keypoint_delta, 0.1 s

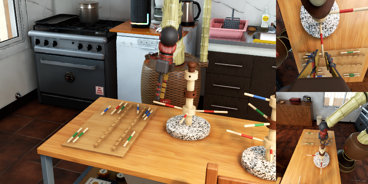R 97 636 1517, -13 99 4, -36 -1 -93, 20. Base. Camera 795, 0 38 92, 100 0 0

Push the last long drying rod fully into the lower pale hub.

R479489518508501500498501505 B500500500
